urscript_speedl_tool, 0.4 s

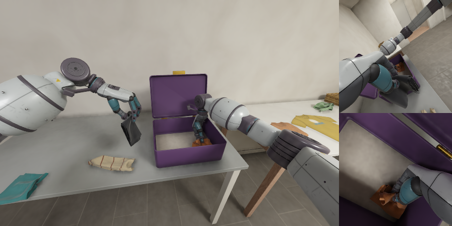R 195 539 586, 10 66 -74, -9 75 65, 0, tips 14 45 154, 29 60 154, 5 65 156. L -168 287 452, 21 98 3, -97 21 -13, 0, tips 21 -48 152, 30 -67 154, 5 -66 153. Base. Head -8 30. Camera 1380, 0 50 87, 100 0 0

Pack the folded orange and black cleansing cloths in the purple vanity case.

speedl(in_tool([0.003, 0.014, -0.020, 0.02, 0.00, 0.00]), a=5) # right
rq_move(255) # right
set_thumb([0.000, 0.000, 0.000]) # right
set_index([0.000, 0.000, 0.000]) # right
set_middle([0.000, 0.000, 0.000]) # right
speedl(in_tool([0.000, 0.000, 0.000, 0.00, 0.00, 0.00]), a=5) # left
rq_move(254) # left
set_thumb([0.000, 0.000, 0.000]) # left
set_index([0.000, 0.000, 0.000]) # left
set_middle([0.000, 0.000, 0.000]) # left
set_base([0.000, 0.000, 0.000])
set_head([0.00, 0.00])
